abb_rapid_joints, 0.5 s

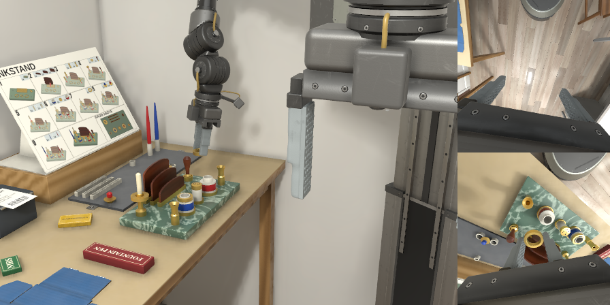R joints 33 93 -97 127 -19 -35 111, 202 -504 935, 17 -4 -98, 20 98 0, 36. L joints 121 39 -127 85 -76 25 161, 569 396 1233, 0 0 -100, -50 86 0, 110. Torso joints 921. Base. Camera 858 633 1398, -52 -79 -34, -83 55 -1
T_ROB_R: MoveAbsJ [32.6,93.1,-97.0,126.7,-19.4,-34.5,111.3], vmax, fine, tool0;
T_ROB_R: g_MoveTo 36.5;
T_ROB_L: MoveAbsJ [121.0,39.5,-126.6,85.1,-76.2,24.7,161.3], vmax, fine, tool0;
T_ROB_L: g_MoveTo 110.0;
Set_torso [920.9];
Set_base [0.0,0.0,0.0];

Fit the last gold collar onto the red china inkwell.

T_ROB_R: MoveAbsJ [29.2,83.8,-98.6,124.7,-14.6,-41.8,110.8], vmax, fine, tool0;
T_ROB_R: g_MoveTo 29.8;
T_ROB_L: MoveAbsJ [121.0,39.6,-126.6,85.2,-76.1,24.7,161.3], vmax, fine, tool0;
Set_base [-0.2,0.0,0.0];
